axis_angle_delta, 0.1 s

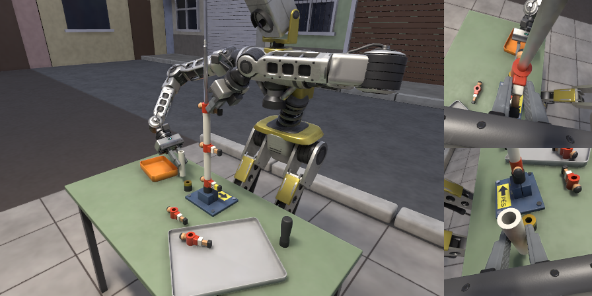R 340 -218 715, -1 82 -57, 100 1 -1, 23. L 357 -6 992, 1 -71 -71, -100 -2 0, 19. Base. Camera 913 600 1224, -64 -65 -41, -71 70 1

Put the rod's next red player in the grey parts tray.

right position: 0.0 0.0 -2.3; rotation: -0.85 -0.24 -0.47 0.3; gripper: 1.8
left gripper: 1.3
